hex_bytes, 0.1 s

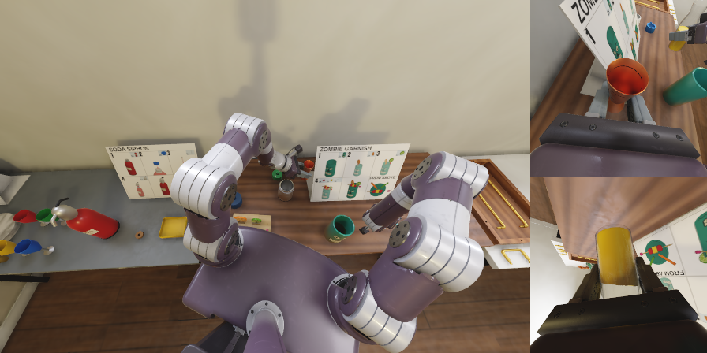R 526 719 271, 70 63 34, -59 23 78, 60. L 189 670 450, 81 58 9, 12 0 -99, 33. Base. Camera 856, 0 84 54, 100 0 0

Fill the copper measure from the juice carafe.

7FB86D77D79B7F473E79D82D8E08987CB7FD839BFD800800800
